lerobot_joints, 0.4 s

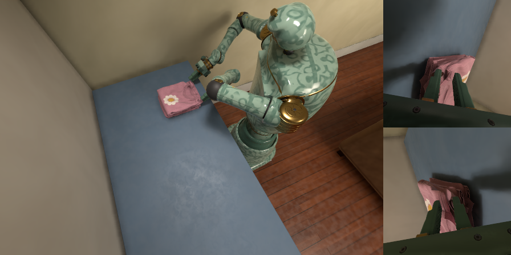R joints 57 67 -81 127 13 -41 -12, 499 -198 76, 75 41 -52, -45 -26 -85, 22. L joints 96 -23 -123 94 115 -147 121, 413 -43 76, 74 42 -52, 45 26 85, 22. Torso joints 272. Base. Camera 415 619 971, 6 -46 -89, -100 -8 -2
{"right_j1.pos": 57.0, "right_j2.pos": 66.8, "right_j3.pos": -81.0, "right_j4.pos": 126.6, "right_j5.pos": 13.1, "right_j6.pos": -41.1, "right_j7.pos": -11.5, "right_grip.pos": 20, "left_j1.pos": 95.9, "left_j2.pos": -23.1, "left_j3.pos": -122.6, "left_j4.pos": 94.3, "left_j5.pos": 114.5, "left_j6.pos": -146.6, "left_j7.pos": 121.4, "left_grip.pos": 20, "t1.pos": 272.4, "forward.pos": 0.0, "left.pos": 0.0, "turn_left.pos": 0.0}

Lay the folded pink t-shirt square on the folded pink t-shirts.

{"right_j1.pos": 57.7, "right_j2.pos": 67.2, "right_j3.pos": -81.6, "right_j4.pos": 127.5, "right_j5.pos": 15.0, "right_j6.pos": -42.0, "right_j7.pos": -12.3, "right_grip.pos": 20, "left_j1.pos": 96.0, "left_j2.pos": -23.4, "left_j3.pos": -122.1, "left_j4.pos": 94.4, "left_j5.pos": 114.9, "left_j6.pos": -146.3, "left_j7.pos": 121.2, "left_grip.pos": 20, "t1.pos": 272.4, "forward.pos": -0.1, "left.pos": -0.1, "turn_left.pos": 0.0}
